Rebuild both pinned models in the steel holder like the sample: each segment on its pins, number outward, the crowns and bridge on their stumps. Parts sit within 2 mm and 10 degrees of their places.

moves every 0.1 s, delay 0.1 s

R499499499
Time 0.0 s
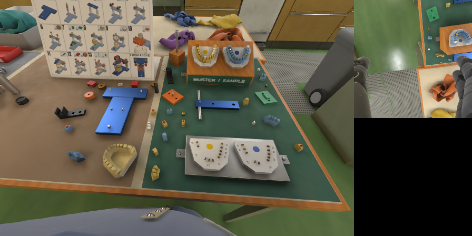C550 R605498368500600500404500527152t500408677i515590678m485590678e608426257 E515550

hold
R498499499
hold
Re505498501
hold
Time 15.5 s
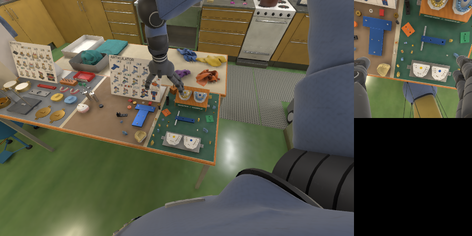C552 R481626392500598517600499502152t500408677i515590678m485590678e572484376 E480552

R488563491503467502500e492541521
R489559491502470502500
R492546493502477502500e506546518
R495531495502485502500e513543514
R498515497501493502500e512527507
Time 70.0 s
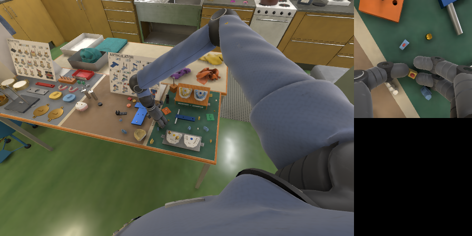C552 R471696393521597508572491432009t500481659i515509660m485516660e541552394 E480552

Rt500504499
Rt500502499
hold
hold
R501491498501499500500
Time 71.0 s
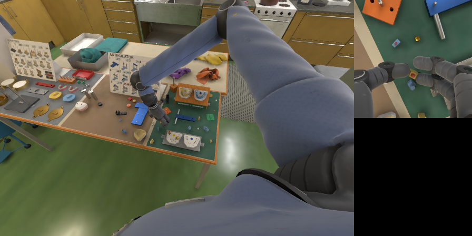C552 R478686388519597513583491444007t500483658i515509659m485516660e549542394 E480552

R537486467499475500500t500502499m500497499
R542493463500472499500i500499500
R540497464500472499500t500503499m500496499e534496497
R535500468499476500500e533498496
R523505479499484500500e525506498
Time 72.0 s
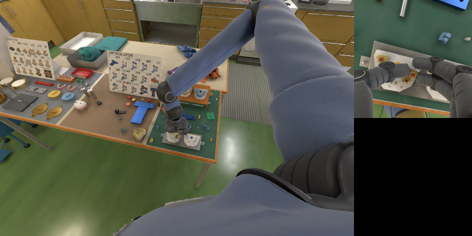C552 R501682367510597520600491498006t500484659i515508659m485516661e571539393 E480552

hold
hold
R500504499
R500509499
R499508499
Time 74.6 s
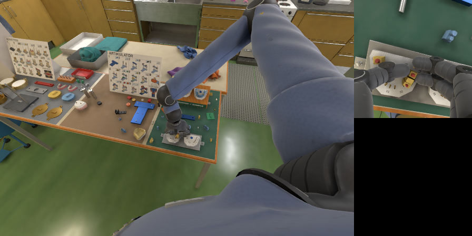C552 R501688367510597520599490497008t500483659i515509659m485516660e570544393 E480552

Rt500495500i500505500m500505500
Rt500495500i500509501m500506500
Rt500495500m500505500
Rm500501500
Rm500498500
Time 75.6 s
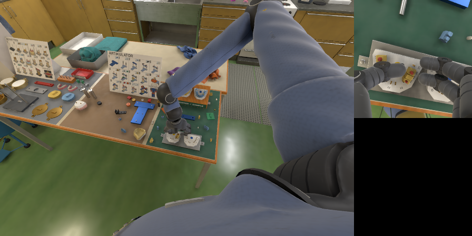C552 R501681368510597520600491497024t500476659i515522660m485522660e572539393 E480552

R511470511500513500500i500501500e519476494
R520475521500524499500e529481492
R529485529499533499500e536491491
R535495534499539500500e539499491
R537499537500541499500e538502491
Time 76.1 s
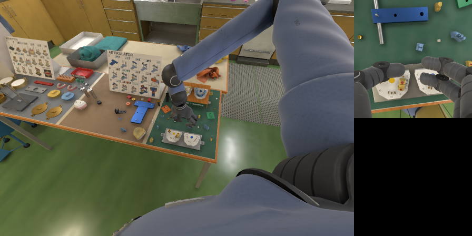C552 R514671380517598513587491451025t500475659i515523660m485523660e587530389 E480552

R537500537500542499500e535505490
R535499536501541499500e534506489
R534499535501540499500e531507490
R530510528500534499500e523514493
R522519522500526499500e514516496
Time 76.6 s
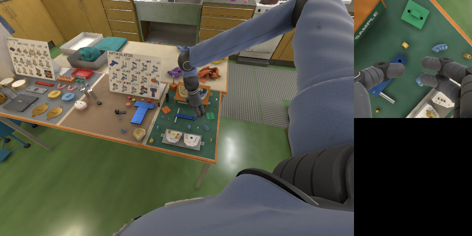C552 R533674399522598497530490405025t500475659i515523660m485523660e604534383 E480552

R512525511501514499500e504519500
R504522504501505500500e499516502
R500512500501501500500
hold
hold
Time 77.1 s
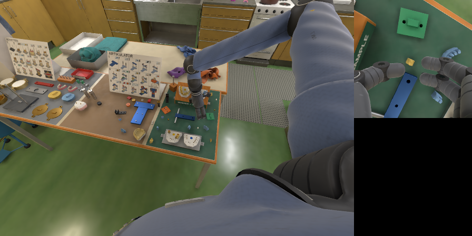C552 R536683402522597494516490402025t500475659i515523660m485523660e604540383 E480552

hold
hold
R499499499
R500503499
R503509500
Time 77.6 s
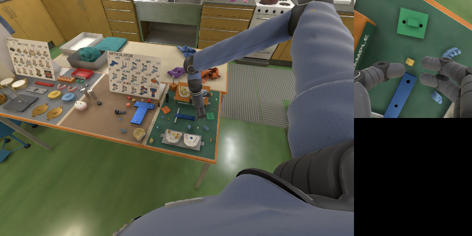C552 R536684402522597494517491402025t500475659i515523660m485523660e604540384 E480552

R506515501
R507518501501499500500
R505516500
R502512499
R500506499500500500500
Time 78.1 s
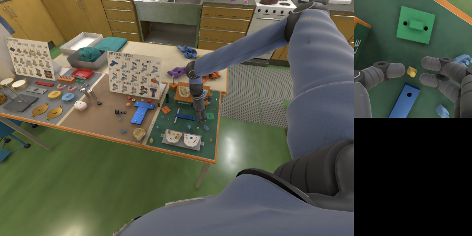C552 R539693403522597495518491402025t500475659i515523660m485523660e604546384 E480552

R499502499
R499499499
hold
Rt500506500i500495500m500495500
hold
Ri500495500m500495500
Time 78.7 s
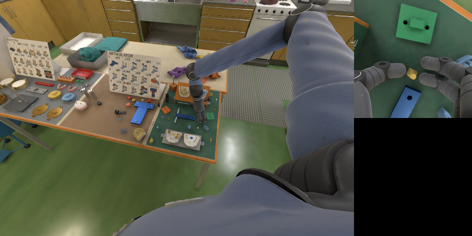C552 R539694403522597495518491402017t500480659i515519660m485519660e604546384 E480552

Rt500503500i500495500m500495500
Rt500503500i500495500m500495500
Rt500503500i500495500m500495500
Rt500499500i500495500m500499500
Ri500495500
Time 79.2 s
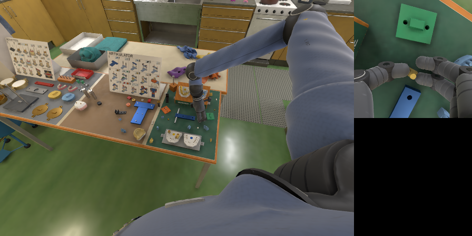C552 R539693403522597495518491402009t500482659i515512660m485515661e604546384 E480552

Ri500495499m500500499
Rt500502499i500500499m500498499
Rt500504498i500500499m500497499
Rt500504498
Rm500497499
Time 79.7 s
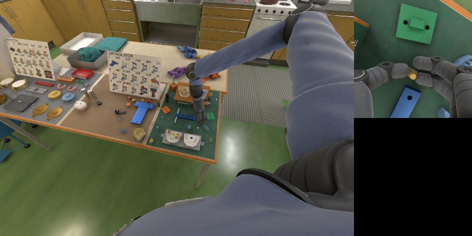C552 R539694403522597495518491402007t500483659i515509659m485515660e604546384 E480552

Ri500499500m500496499
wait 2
R500488499
R499475498
R496460496500497500500e506478496
R491453492500491500500e503472497
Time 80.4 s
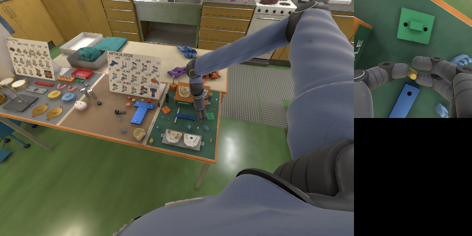C552 R539687402522597495518491402007t500483659i515509659m485515661e606540382 E480552

R482463483500481500500e493478501
R472479475500471500500e482486506
R465492467500463499500e472493510
R461496465500459499500e468495511
R460498463499458500500e467498511
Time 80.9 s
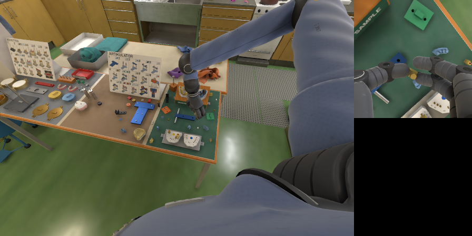C552 R526673391521597507563491423007t500483659i515509659m485515661e595532386 E480552

R461499462499458500500e468499510
R461499462500458500500e467501509
R464501465500461501500e471504507
R472504474500471501500
R482511483500482501500
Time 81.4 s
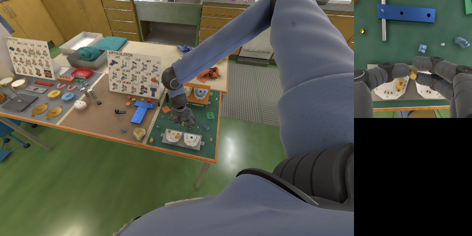C552 R506674373512597519599491488006t500483659i515509659m485515661e577531391 E480552

R492518491499492500500
R498519497
R500512498500500501500
hold
R499498499t500504499m500495498
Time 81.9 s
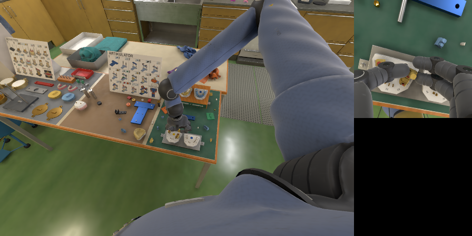C552 R502682370509598520600491499006t500483659i515509659m485515661e574538392 E480552

hold
hold
hold
R500505499
R500511499500499500500
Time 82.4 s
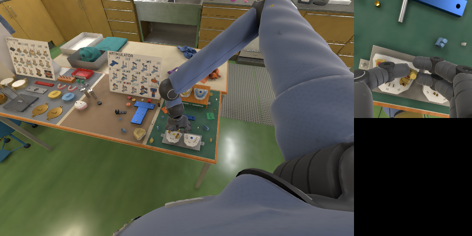C552 R502682370509598520600491499006t500483659i515509659m485515661e574539392 E480552

R499511498
R499506498
R499502498
hold
R499499497
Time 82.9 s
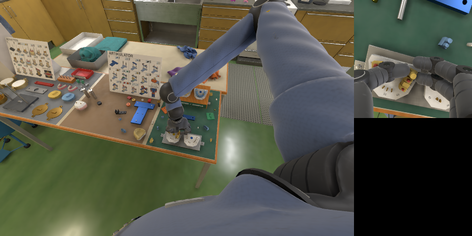C552 R502686370509598520600491500006t500483659i515509659m485515661e574542392 E480552

hold
R499500499
hold
hold
R500499500
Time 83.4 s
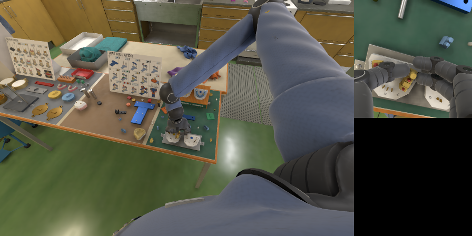C552 R502687370509598520600491500006t500483659i515509659m485515661e574542393 E480552

R500500499
hold
R499501499
R499502499
hold
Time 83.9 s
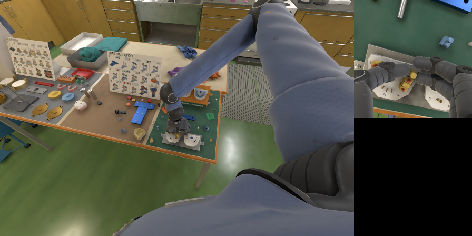C552 R502688370509598520600491500006t500483659i515509659m485515661e574543393 E480552

hold
Re509510499
hold
hold
Rt500502499m500496498
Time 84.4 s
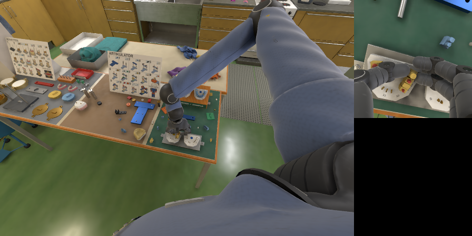C552 R502688370509598520600491500006t500483659i515509659m485515661e575545392 E480552

Rt500501500m500498499
Rt500499500i500501500m500501500
Rt500498500i500503500m500502500
Rt500496500i500504500m500504500
Rt500495500i500505500m500505500
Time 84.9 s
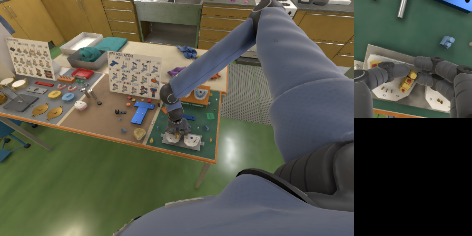C552 R502688370509598520600491500009t500482659i515511659m485517661e575545392 E480552

Rt500493501i500509501m500505500
Rt500494501m500502500
Rt500494500
hold
R498499499t500495501
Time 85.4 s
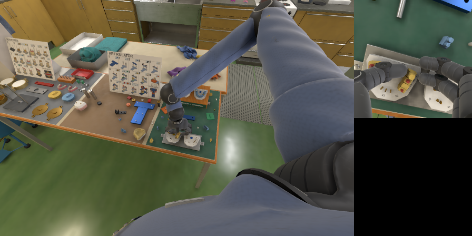C552 R502688370508598520600492500019t500479657i515520660m485521661e576545392 E480552

R498492499
R497484499500501499500t500492502i500503500m500502499
R497478501500506499500t500497501
R496477504500512499500t500502500
R492484510499522499500e491488501
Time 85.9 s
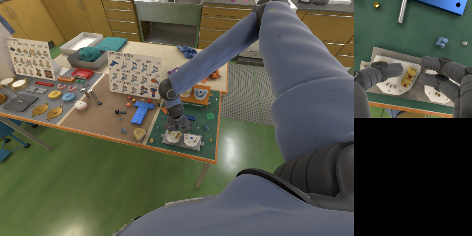C552 R501680371510598519599491491027t500473659i515522660m485522660e575540392 E480552

R488492515499531499500e485495502
R486497518500537499500e484502502
R486499519500540499500e487506502
R485498519500542500500e489507502
R484498518500542499500e488505502
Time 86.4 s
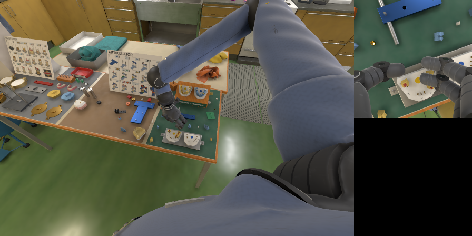C552 R495677381520598507570491429025t500475659i515523660m485523660e568539393 E480552

R484499517500541499500e484496502
R484499519500541500500e488497501
R482497520500541500500e495505501
R484501518500542500500e501517501
R484498519500542500500e497504500
